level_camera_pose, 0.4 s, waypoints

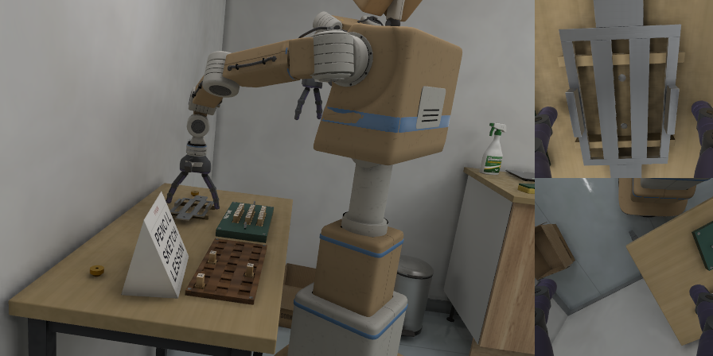R 159 136 1578, 0 100 0, -60 0 -80, 126, tips 0 -74 146, 0 74 147. L -183 410 1318, 1 100 0, -100 0 8, 126, tips 0 75 146, 0 -74 147. Base. Camera 443, 2 23 97, 99 -11 0
R540534644500600500440500420126t500500500i500500500 L454603580501600500400500508126t500500500i500500500 B500500500

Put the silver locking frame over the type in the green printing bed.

L454602580500600501400500508109t500488500i500512500
